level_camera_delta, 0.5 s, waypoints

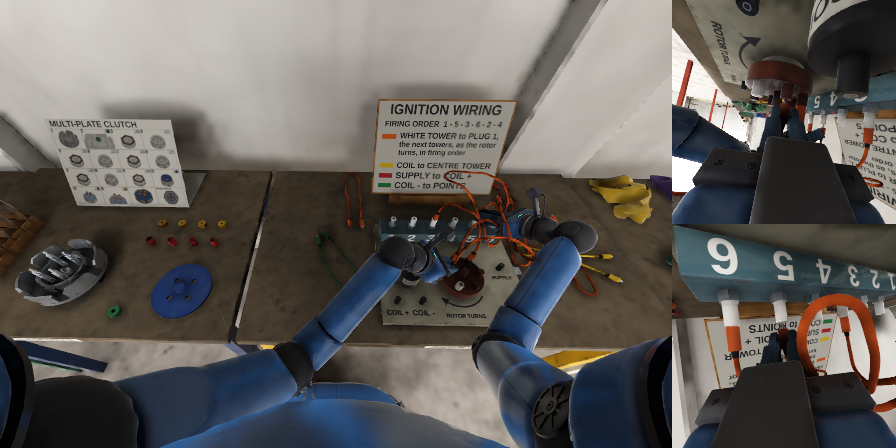R 442 590 494, -40 54 74, -88 1 -48, 13. L 303 608 332, 77 60 19, -24 0 97, 13. Base. Head 0 52. Camera 711, 0 79 62, 100 0 0

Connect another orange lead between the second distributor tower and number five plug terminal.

R500506500499500500487 L500508500500500501487 B500500500
